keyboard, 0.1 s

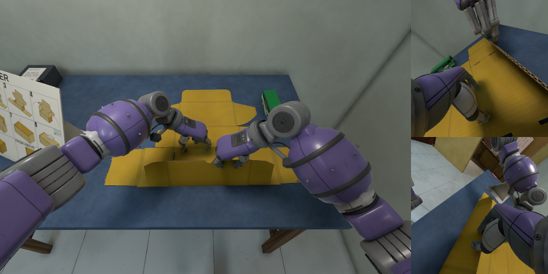R 65 493 287, 0 99 12, -100 0 -1, 14, tips 16 26 125, 15 67 125, 7 43 69, -10 41 61. L -33 567 395, 0 100 1, -100 0 -9, 40, tips 15 -10 124, 14 -88 126, 6 -44 73, -10 -40 65. Base. Head 0 52. Camera 584, 0 79 62, 100 0 0

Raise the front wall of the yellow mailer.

R> a5 s8 i3 L> z7
